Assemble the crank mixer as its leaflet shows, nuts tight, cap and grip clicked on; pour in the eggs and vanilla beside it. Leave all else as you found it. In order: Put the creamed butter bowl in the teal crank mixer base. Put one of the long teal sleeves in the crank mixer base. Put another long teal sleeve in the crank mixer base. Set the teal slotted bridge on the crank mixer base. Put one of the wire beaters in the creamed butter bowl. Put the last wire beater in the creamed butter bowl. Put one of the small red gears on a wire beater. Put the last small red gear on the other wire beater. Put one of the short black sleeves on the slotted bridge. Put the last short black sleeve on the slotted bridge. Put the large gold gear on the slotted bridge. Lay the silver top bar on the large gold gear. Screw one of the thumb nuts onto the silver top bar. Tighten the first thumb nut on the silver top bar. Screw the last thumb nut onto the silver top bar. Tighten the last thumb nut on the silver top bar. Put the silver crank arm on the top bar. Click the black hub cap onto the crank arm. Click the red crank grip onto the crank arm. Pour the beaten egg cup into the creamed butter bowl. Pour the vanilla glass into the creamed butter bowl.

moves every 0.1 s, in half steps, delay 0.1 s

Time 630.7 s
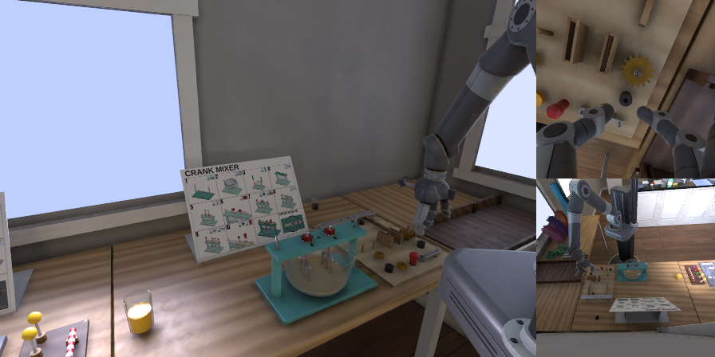C519 R629616460500600499574501568031t500472676i530623658m500526678r470624657e627472396

R500508500
hold
hold
hold
R500518498e507508507
R502534498e510518517
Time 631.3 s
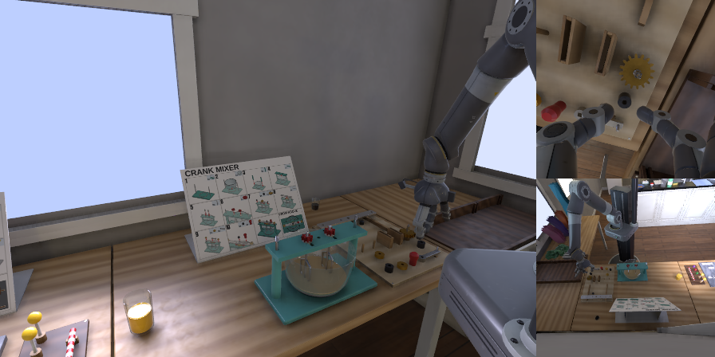C519 R629618460500600500574500568031t500472676i530623658m500526678r470624657e627472397

R502538500
R500532502
R498522500502500500500i500498501
R498516502i500498501
R498510502i500498501
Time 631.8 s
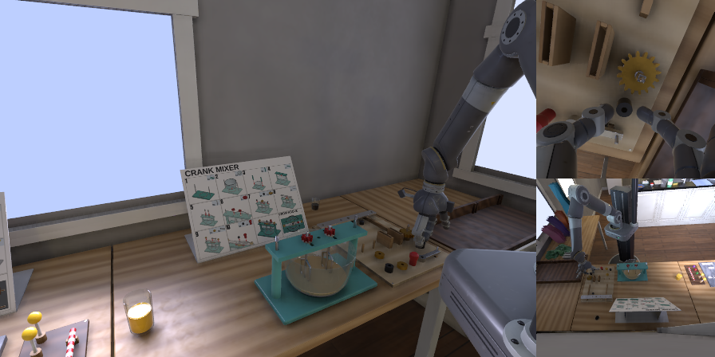C519 R629626460501600501574499567031t500472676i530624658m500526678r470624657e628477401

R498506500i500500499
Ri500505496
Ri500507494
hold
Ri500506494
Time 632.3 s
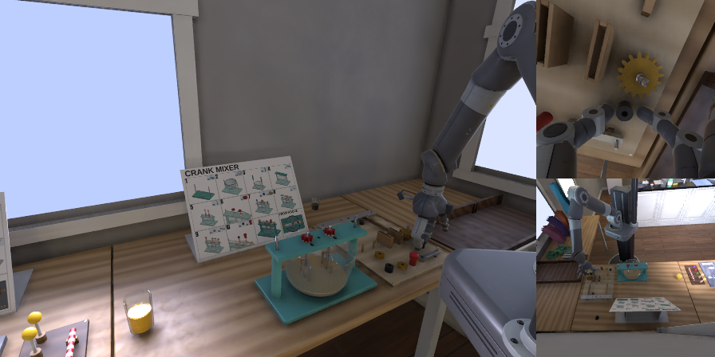C519 R629628460500600501574499567031t500472676i530619662m500526678r470624657e629478402

Rt500505500i500507493m500495500
Rt500506500i500506494
Rt500506500i500506495m500494500
Rt500506500m500494500
Rt500502499m500498499
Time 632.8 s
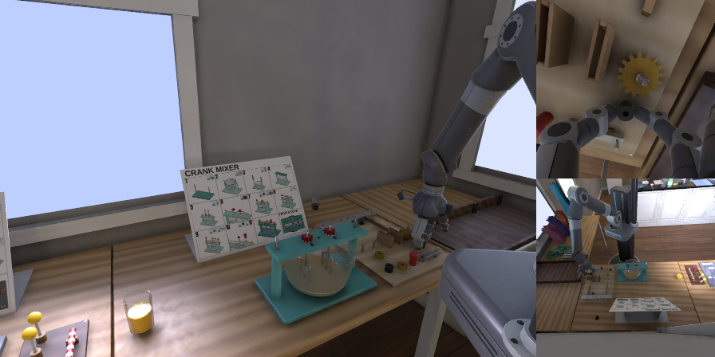C519 R629628460500600500574500567022t500477676i530620662m500521679r470624657e629478402

Rt500504498i500503497m500494497r500499501
R500496504t500506497i500498501m500490496r500494505
R500476502i500494505r500491508
R496452500i500493505r500492507
R487424493500490500500i500495503r500492506
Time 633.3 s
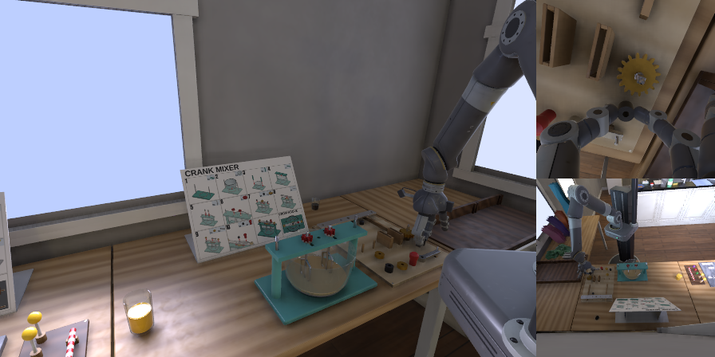C519 R629624460500600501574500567019t500478676i530614666m500521678r470618663e629476401

R477404488500480500500i500497502r500492506
R462396479498474500500i500493504
R443400471498472500500i500492505r500498501
R427412464498470498500
R416422459498470498500i500495503
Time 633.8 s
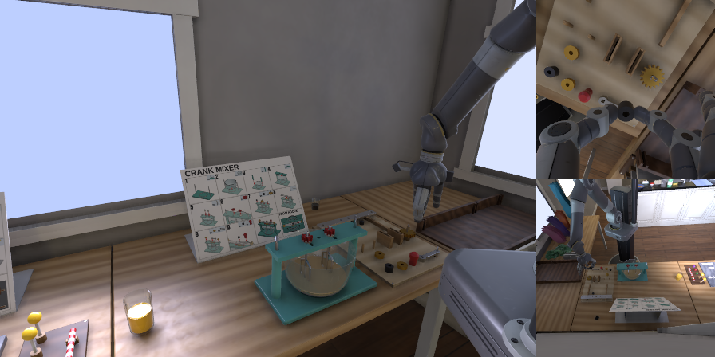C519 R616595454501600501556499583019t500478675i530603673m500521678r470607670e623460380

R408436454498470500500r500497502
R401446450498470500500r500495503
R397456451498470500500
R395464449496470500500
R393470449496472500500
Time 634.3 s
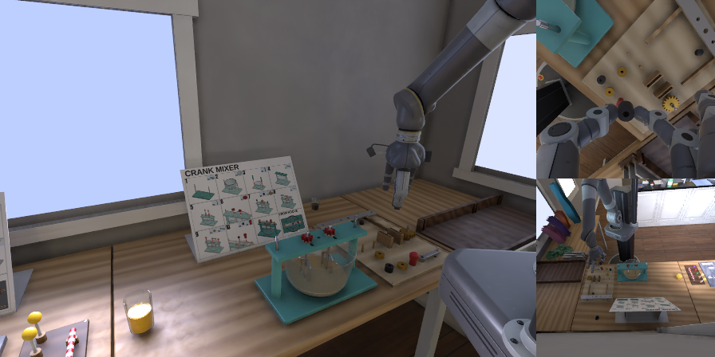C519 R592582442501600501532498595019t500478675i530601674m500521678r470603673e616453367

R393476447498472502500
R391482447498470502500
R391484447498470500500
R391488447500470500500t500504499m500492498r500499500
R391494447500470502500i500501499m500493498r500500499
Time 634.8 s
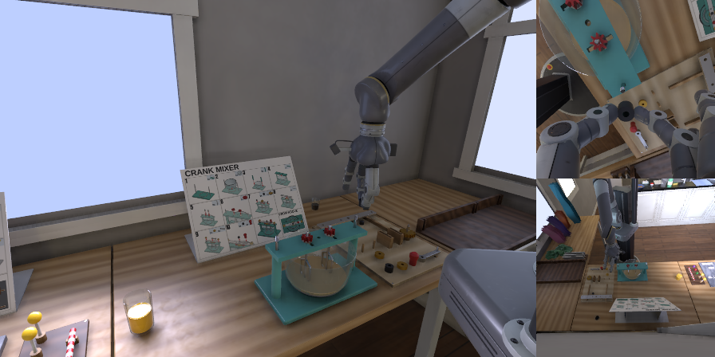C519 R561576428501600501504499600019t500478675i530601674m500521678r470603673e610451361

R391496447498472502500t500502500i500503498m500495499r500502498
R391500447498472500500i500505497r500503498
R391504447500470500500i500506496r500505497e468514529
R393506447500470502500t500503499i500505496m500495498r500505497
R395508451500472502500
